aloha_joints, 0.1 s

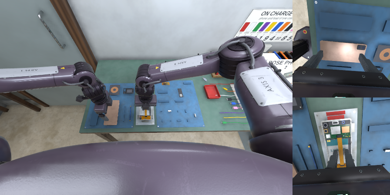R joints 86 9 -115 92 -65 -5 -8, 407 2 30, 0 0 -100, 2 -100 0, 20. L joints 89 53 -114 116 -68 -11 61, 384 217 59, 0 0 -100, 100 1 0, 104. Torso joints 768. Base. Head 0 60. Camera 122 1 659, 49 0 -87, 0 -100 0
[1.549, 0.924, -1.987, 2.018, -1.182, -0.197, 1.072, 0.94, 1.504, 0.154, -2.003, 1.610, -1.133, -0.088, -0.134, 0.18, 0.768, 0.000, 0.000, 0.000, -0.002, 1.050]

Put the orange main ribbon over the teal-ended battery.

[1.550, 0.924, -1.987, 2.018, -1.182, -0.197, 1.072, 0.94, 1.503, 0.152, -2.003, 1.608, -1.132, -0.088, -0.134, 0.24, 0.768, 0.000, 0.000, 0.000, -0.002, 1.049]
